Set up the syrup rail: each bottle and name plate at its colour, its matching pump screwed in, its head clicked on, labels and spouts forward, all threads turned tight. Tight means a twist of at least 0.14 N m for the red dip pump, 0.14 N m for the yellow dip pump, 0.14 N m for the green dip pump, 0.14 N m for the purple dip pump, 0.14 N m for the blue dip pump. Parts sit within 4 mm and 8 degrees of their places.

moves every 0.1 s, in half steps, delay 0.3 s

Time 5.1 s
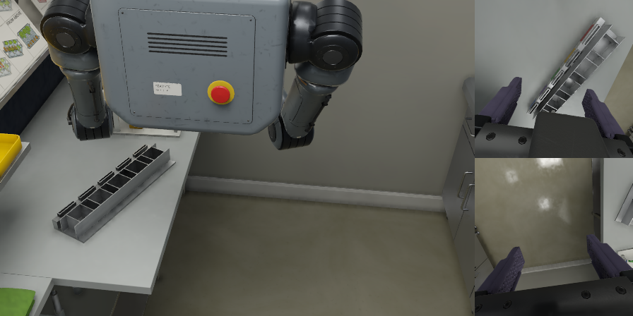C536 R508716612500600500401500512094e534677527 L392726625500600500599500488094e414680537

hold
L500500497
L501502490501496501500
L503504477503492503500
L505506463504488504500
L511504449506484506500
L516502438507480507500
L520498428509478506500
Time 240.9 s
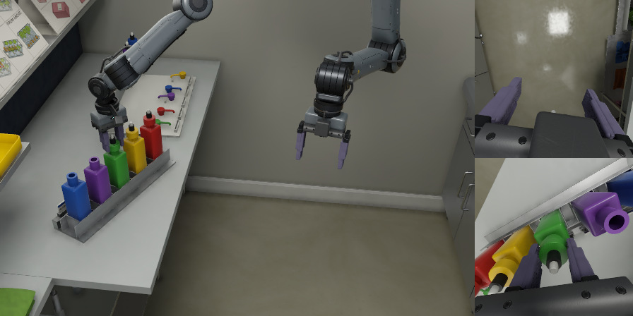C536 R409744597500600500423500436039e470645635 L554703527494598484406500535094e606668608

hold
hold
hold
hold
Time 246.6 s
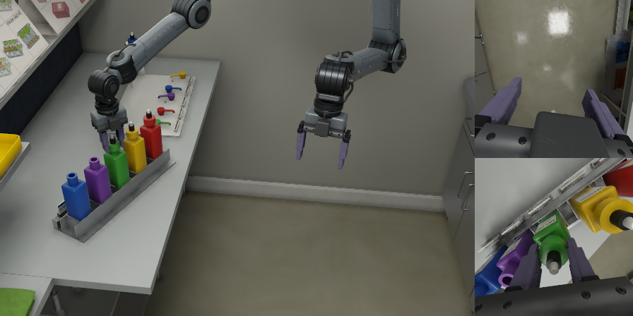C536 R409744597501600500588499548039e468658658 L554703527494599484406500535094e607669608

R500502502500604500500
R502502500502604500500
R502502500502604500500
R500502502502604500500
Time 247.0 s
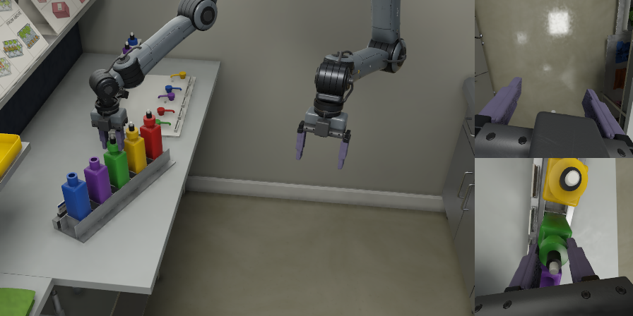C536 R409744597501600499596499471039e472657653 L554703527494598484406500535094e606668608

R500502502502604500500
R502502502502604500500
R502502502502604500500
R502502502502604500500
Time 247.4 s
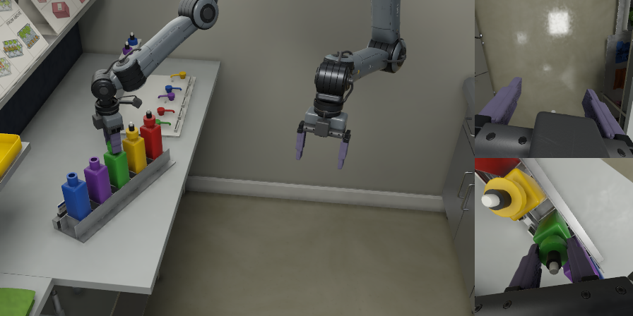C536 R409744597500600500545500411039e473654646 L554703527494598484406500535094e606668608

R502502502502604500500
R502502502502600500500
R502502502502580500500
R502502502500556500500
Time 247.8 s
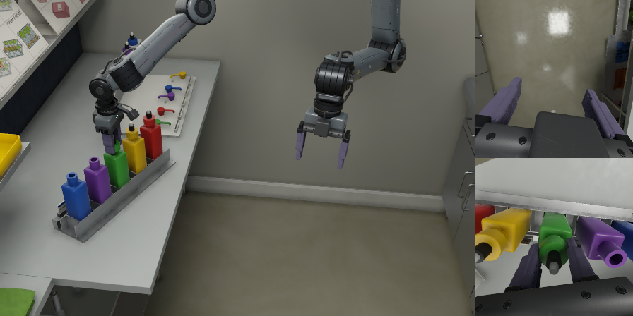C536 R409744597500600500467500405039e472649639 L554703527494598484406500535094e606668608

R502502502500530498500
hold
hold
R502502502500498500513
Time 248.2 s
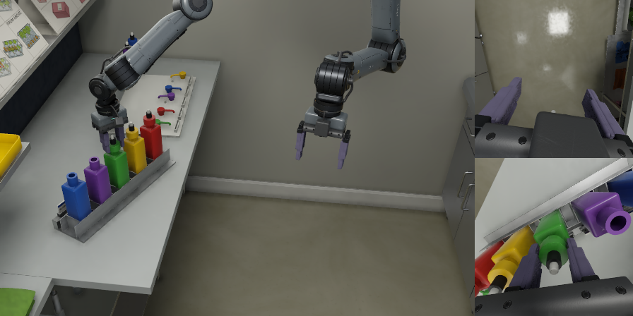C536 R409744597500600500423500436039e470645635 L554703527494598484406500535094e606668608

hold
hold
hold
hold
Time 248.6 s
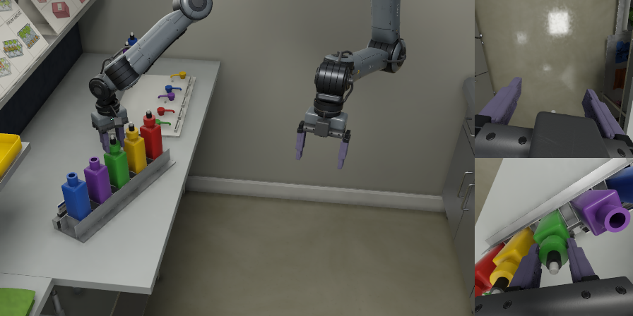C536 R409744597499600500422499437039e470644635 L554703527494598484406500535094e606668608

hold
R498498498500494500500
R500498498500470500500
R500500500500442500500
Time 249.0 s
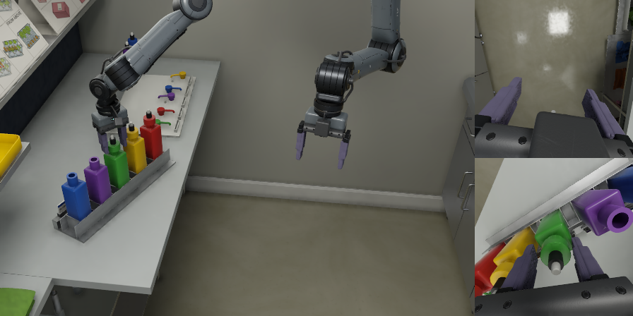C536 R409745598500600500422500437052e470644635 L554703527494599484406500535094e606668608

R500502500500418500500
R498500502500404500500
R498500500500396500500
R500500500500396500500
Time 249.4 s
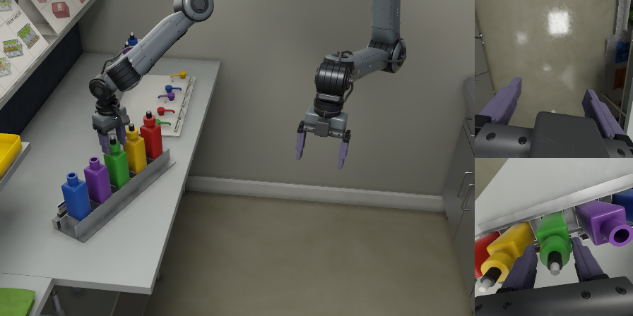C536 R409745598500600500445500416052e471646636 L554703527494599484406500535094e606668608

R502500500500396500500
R500500500500396500500
R500500500500396500500
R500500500500396500500
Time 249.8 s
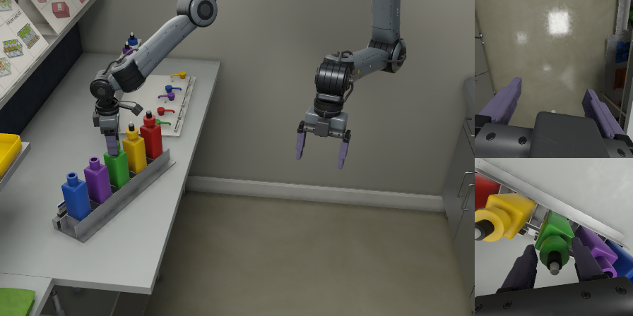C536 R409744598500600500521500402052e473651641 L554703527494599484406500535094e606668608

R500502500498396498500
R500500500498396498500
R498498500500396500500
R500500500500396500500
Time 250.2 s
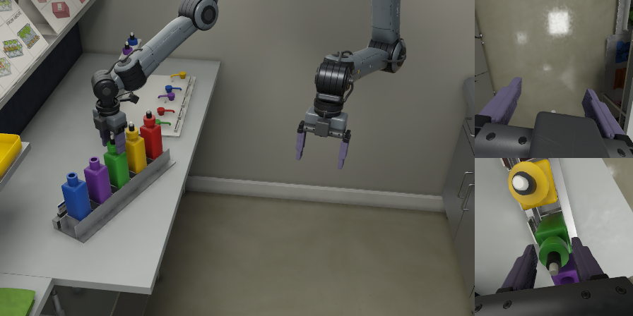C536 R409745597500600501585501448052e473656649 L554703527494599484406500535094e606668608

R500502500498396498500
R500500500498396498500
R498500500498396500500e481498515
R498500500498396500500
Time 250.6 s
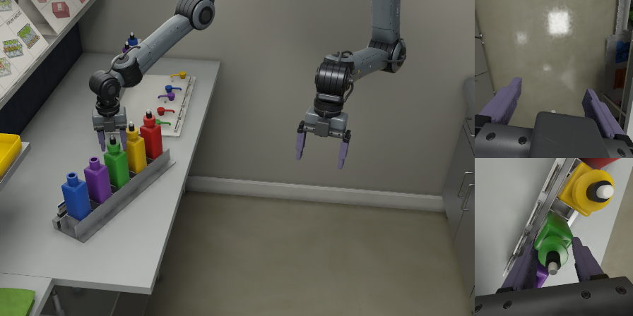C536 R409745597500600501597500525052e470658655 L554703527494599484406500535094e606668608

R500500500500396500500
R500498500500396500500
R500500498500396498500
R500500500500400498500
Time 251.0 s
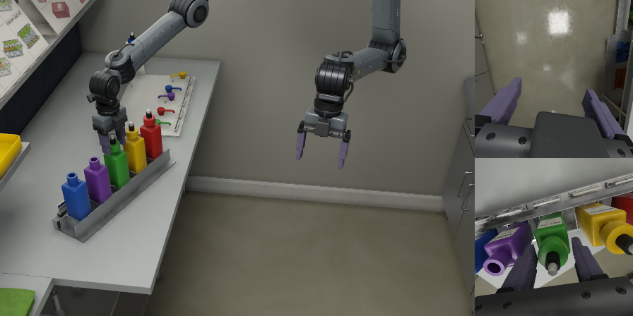C536 R409745598500600500549500587052e466657659 L554703527494599484406500535094e606668608

R498498500498420498500
R500500502500446498500e486490499
R500500500500474500500
hold
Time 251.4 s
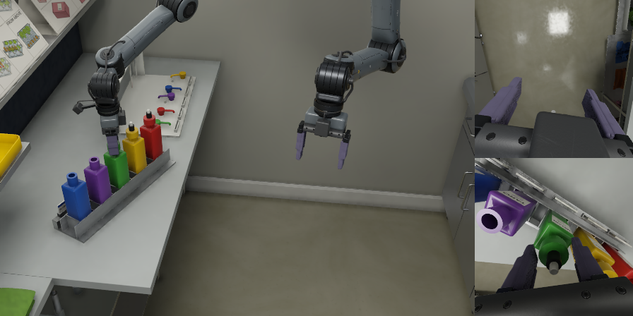C536 R409745597500600501474499597052e458653660 L554703527494598484406500535094e606668608

R500500500500500500500
R500500500500500500460
R500500500500500500460
R500500500500500500460
R500500500500500500460
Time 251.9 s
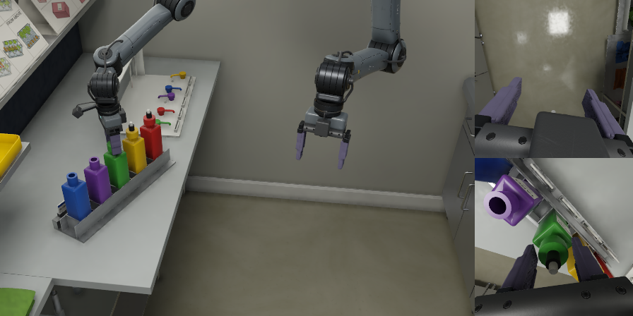C536 R409745598500600501457500590052e456651660 L554703527494599484406500535094e607669608

R500500500500502500490
R498500500500502500490
R500500500500500500490
hold
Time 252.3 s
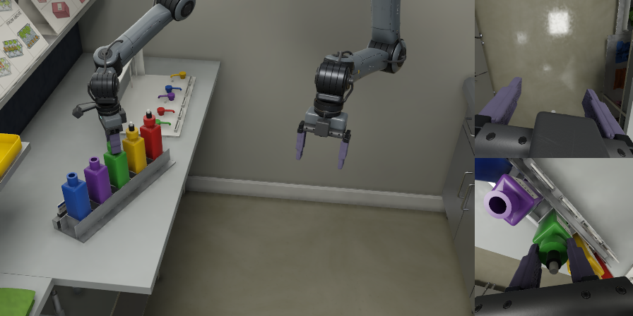C536 R409745598500600501457500590039e456651660 L554703527494599484406500535094e607669608

hold
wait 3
R498500500500528500500
R498500500500560500500
R500500500500584500500
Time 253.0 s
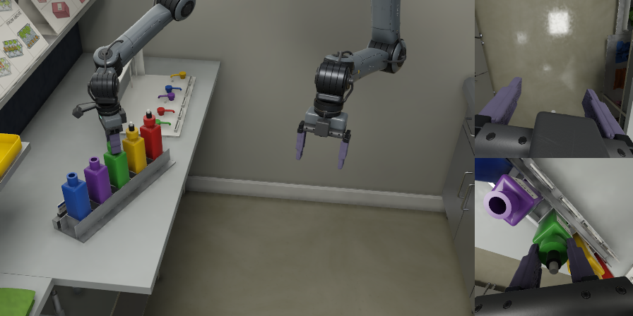C536 R409745598500600501457499591039e456651659 L554703527494599484406500535094e606669608

R500500500500598502500
R500500500500604502500
R500500500500604500500
R498500500500604500500
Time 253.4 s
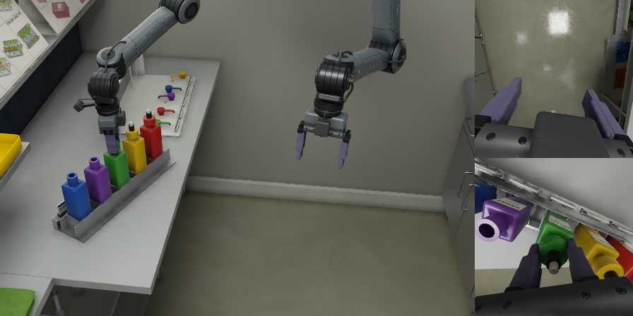C536 R409745597501600500506500600039e459654660 L554703527494599484406500535094e607669608

R500500500500604500500e535510486
R500500502502604502500
R500502500502604502500
R500502502500606500500
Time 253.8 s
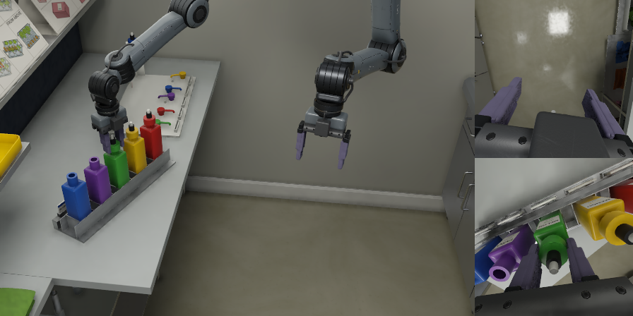C536 R409745597501600500576499565039e466657659 L554703527494599484406500535094e607669608

R500500502500606500500
R500502502502604500500
R500502500502602500500
R500502502502604500500
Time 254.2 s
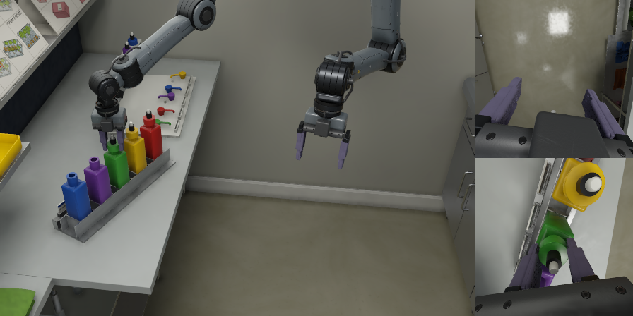C536 R409745597500600500599499490039e471658654 L554703527494598484406500535094e606668608

R502502502502604500500
R502502502502604500500
R502502502502604500500
R502502502502604500500
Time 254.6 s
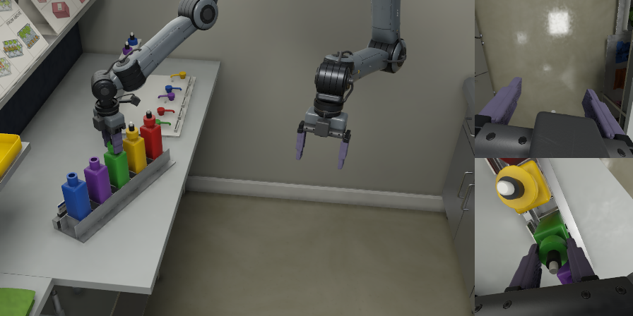C536 R409745597501600500562499421039e473655648 L554703527494598484406500535094e606668608

R502502502502606500500
R502502502502606500500
R502500502502602500500
R500500502500582500500
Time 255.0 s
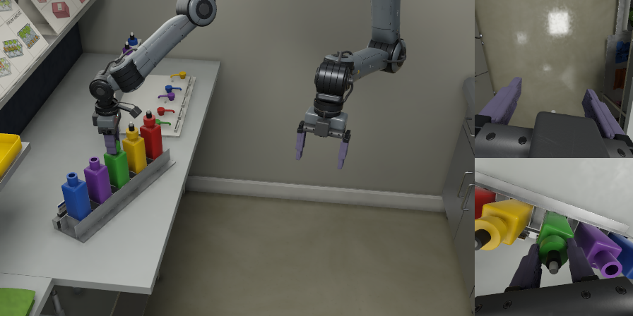C536 R409745597500600499487500401039e472650641 L554703527494598484406500535094e606668608

R500500502500558500500
R500500502500534500500
hold
hold
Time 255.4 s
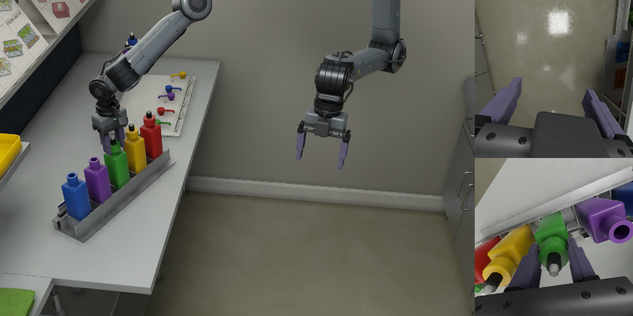C536 R409745597500600500429500429040e470645636 L554703527494598484406500535094e606668608

R500500504502502500513
hold
hold
hold
hold
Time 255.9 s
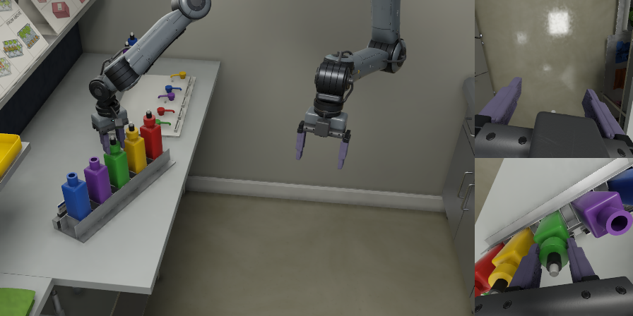C536 R409745597500600500423500436039e469644635 L554703527494598484406500535094e606668608

R498498498
R498496498500498500500
R500484500500488500500
R500468500500478500500
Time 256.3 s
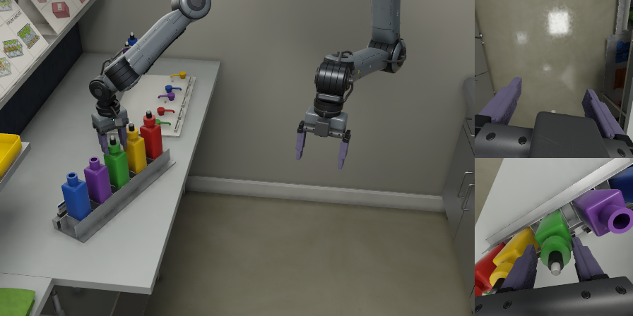C536 R409745598500600501423500437053e469644635 L554703527494599484406500535094e606668608

R500458500500470500500
R498454498500466500500
R500456500500466500500
R500458500500468500500
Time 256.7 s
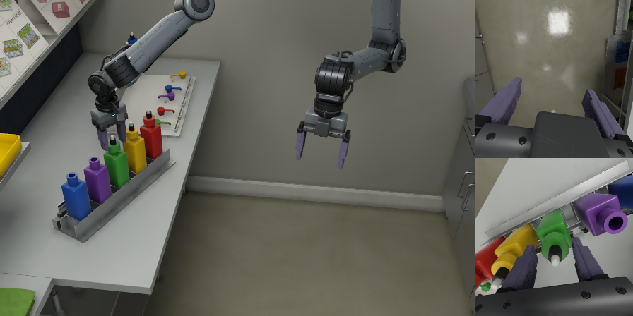C536 R409740598500600501430500428053e471645635 L554703527494599484406500535094e606668608

R502466500500474498500
R500474500500480498500
R498486500500488500500
R500496500
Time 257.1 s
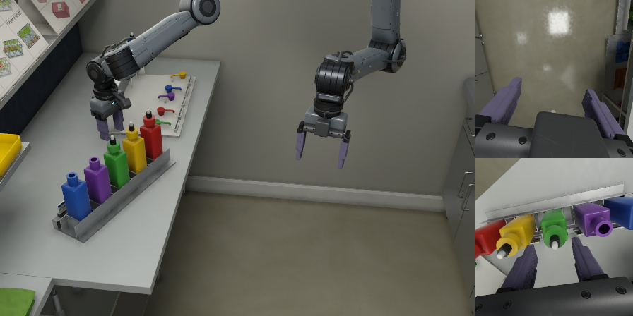C536 R409731598500600500450500413053e475647635 L554703527494599484406500535094e606668608

hold
hold
B501499501
B507494507
B519485518
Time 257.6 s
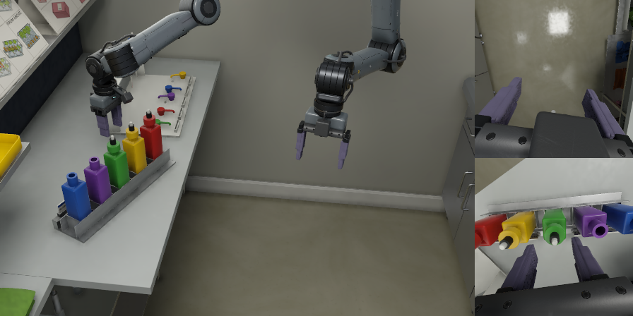C536 R409728597500600500457500410053e475648636 L554703527494599484406500535094e606668608

B531476530
B538470536
B538470536
B532474531
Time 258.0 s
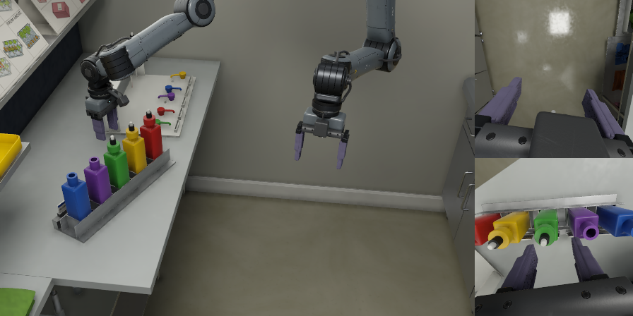C536 R405729592500600500460500408053e471648634 L552703527495599484405500531094e603668609

B521483521
B508494508
hold
hold
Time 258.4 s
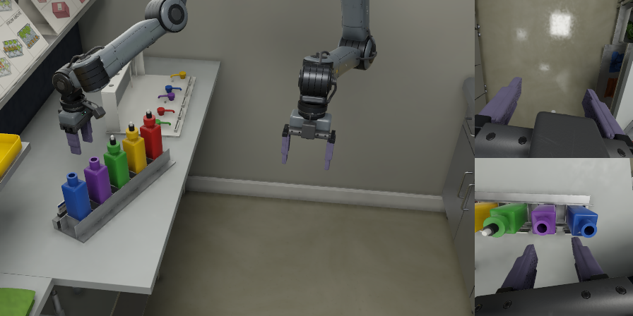C536 R391728574500600500470500405053e453648622 L544703524496598483402500521094e587668612

hold
hold
hold
R500500531500500500506
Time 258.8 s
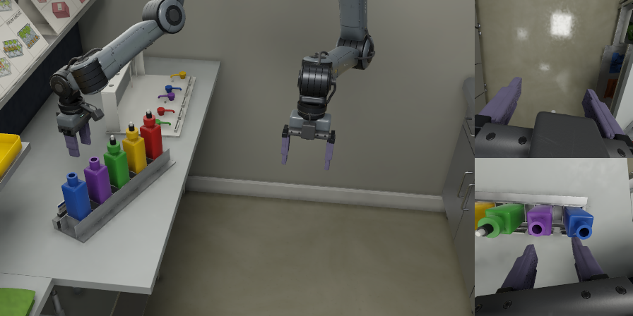C536 R391728573500600500470500405053e451648621 L545703524496599483402500521094e585668612

R500500565500498500500e514546556
R500502594e509566591
R502500604500496500500e500568614
R501500608e498560628
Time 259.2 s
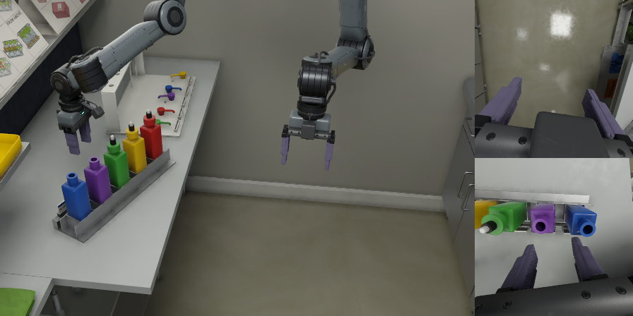C536 R391728577500600500470500404053e452649622 L544703524496598483402500521094e585668612

R503502609500496500500e501548631
R503502611500496498500e511536622
R503500611500496498500
R501498610500496500500
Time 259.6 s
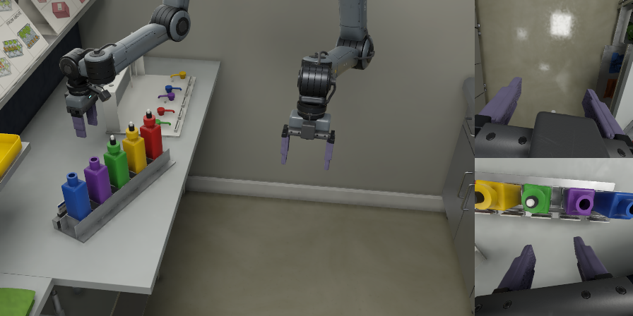C536 R391728600499600500473500404059e453663646 L544703524496599483402500521094e585668612

R501500610
R501500610500498500500
R501500608500496500500
R501500608500496498500
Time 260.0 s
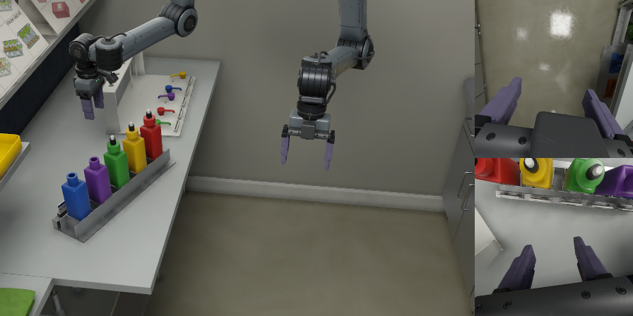C536 R392728624500600500476500403059e456669669 L544703524496599483402500521094e585668612

R501500610502496498500
R501500608502496500500
R503502609
R501502608500498500500
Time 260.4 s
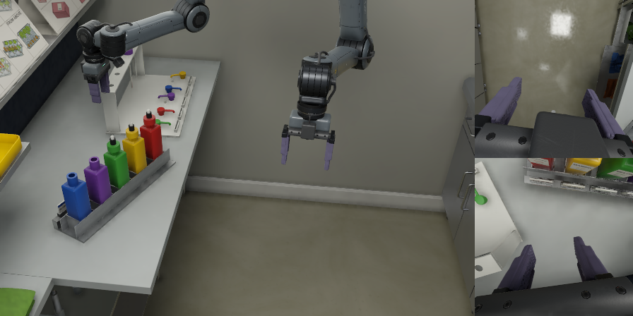C536 R392728648500600500478500402059e465670681 L544703524496599483402500521094e585668612

R500500608500496500500
R501500608502496500500
R503502611502496500500
R501502610e493502493
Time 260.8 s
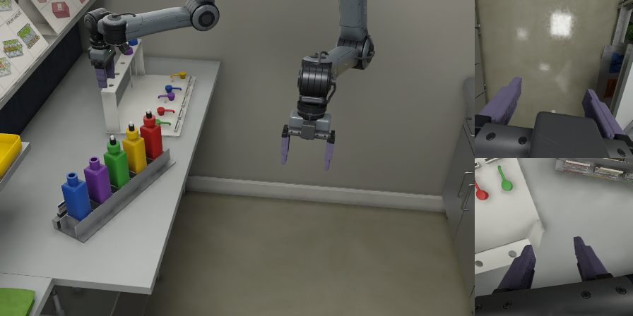C536 R392728672500600499481499402059e473670684 L544703524496599483402500521094e585668612

R500500608500498500500
R500500608502496500500
R501500608502496500500
R501500608
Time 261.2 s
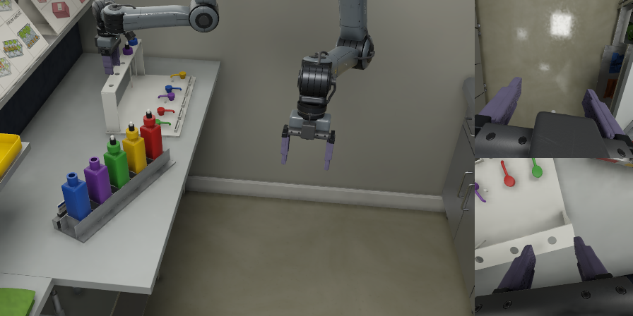C536 R393728697500600499483499401059e475670682 L544703524496599483402500521094e585668612

R500498608500496500500
R501498608
R501498608502498500500
R501500608502496500500
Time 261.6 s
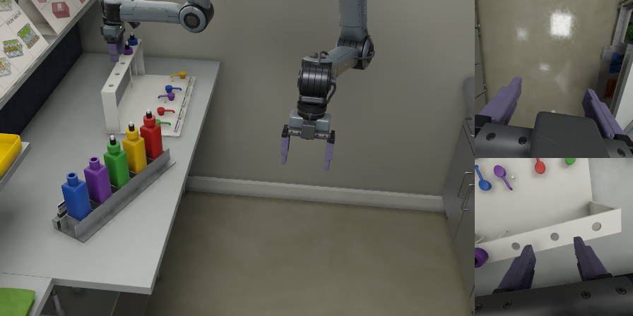C536 R393728721500600499486499401059e469670681 L544703524496599483402500521094e585668612

R502502606
R501508600502496500500
R501514588502496500500
R501518559502496500500
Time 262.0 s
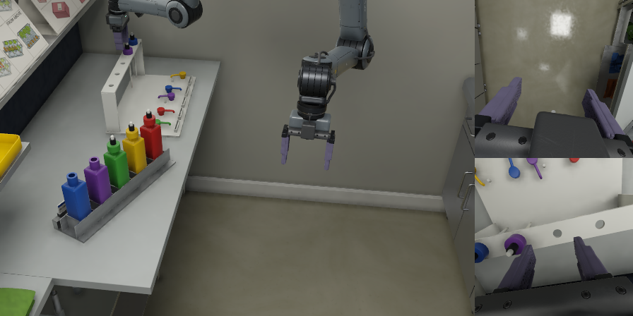C536 R394728745500600499489499401059e459669686 L544703524496599483402500521094e585668612

R499518528
R500512508
R500504502
R500502500500500500500
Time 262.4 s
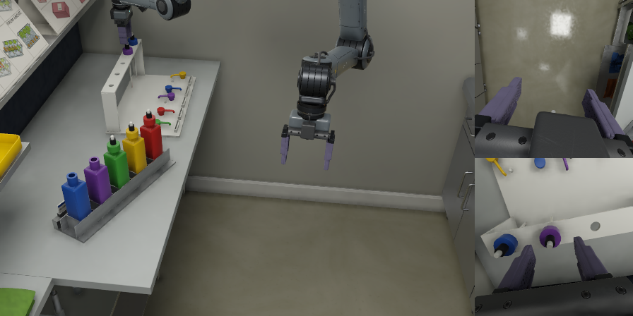C536 R394731761500600499492499400059e450666693 L544703524496599483402500521094e585668612

hold
R500504500
R502520502
R501540504
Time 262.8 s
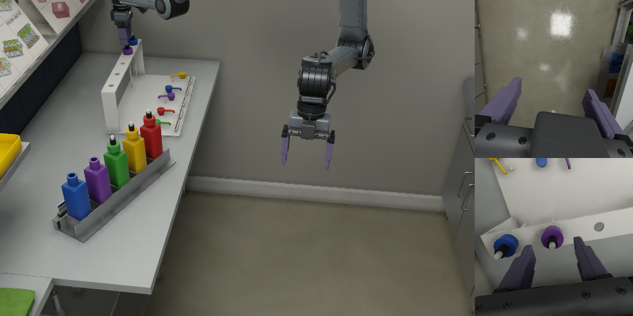C536 R394732761500600500492500400059e448666694 L544703524496599483402500521094e585668612

R500548502
R498544500
R500534500e482494499
R502520500
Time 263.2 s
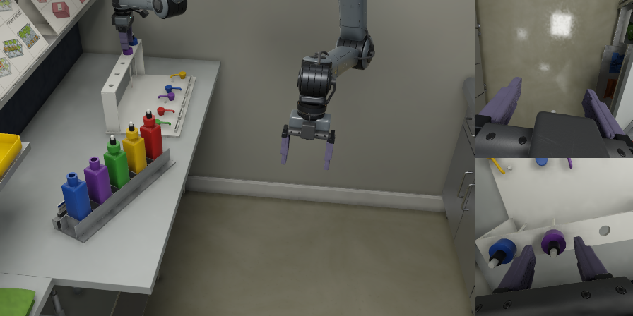C536 R394738762500600499492499400059e447665693 L544703524496599483402500521094e585668612

R498508500
R500504500
hold
R500500500500500500460
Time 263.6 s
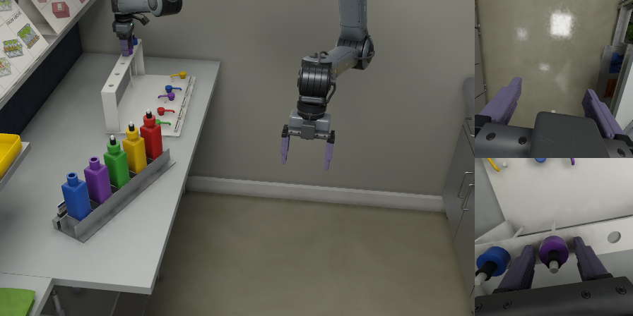C536 R394745762500600500492500400059e443664693 L544703524496599483402500521094e585668612

R500500500500500500460
R500500500500500500460
hold
R500500500500500500460
R500500498500500500490
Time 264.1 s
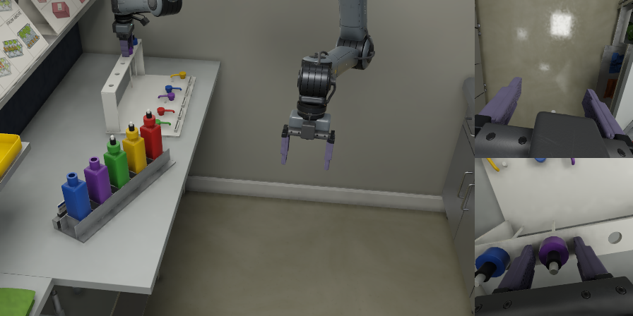C536 R394745762500600500492500400057e443664693 L544703524496599483402500521094e585668612

R500500500500500500490
R500500500500500500490
hold
hold
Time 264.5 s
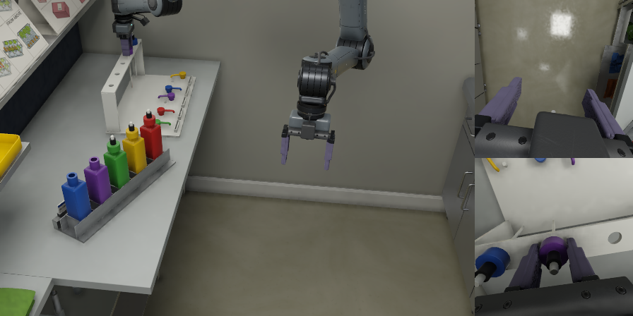C536 R394745762500600500492500400040e443664693 L544703524496599483402500521094e585668612

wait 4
Re490496500
Re482494499
R500484500500490498500
R500454502500474498500
R502426502500460500500
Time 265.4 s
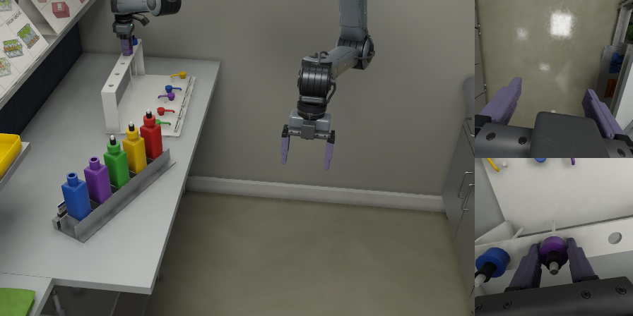C536 R394745762500600500492500400040e442664693 L544703524496599483402500521094e585668612

R500406500500450502500
R500396500500444500500
R500392500498442500500
R500400500498448500500
